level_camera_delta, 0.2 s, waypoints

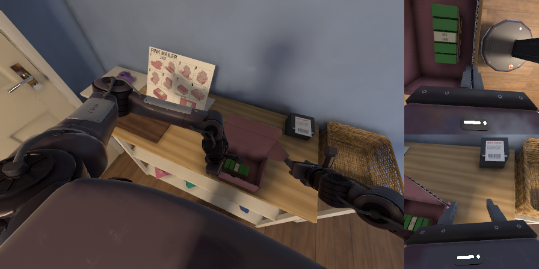R 366 547 247, 13 71 70, 98 -1 -18, 65. L 72 636 242, 16 98 -8, -42 0 -91, 3. Base. Camera 700, 0 82 57, 100 0 0

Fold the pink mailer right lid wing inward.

R478500495500486501501 L501500500500500500497 B500500500
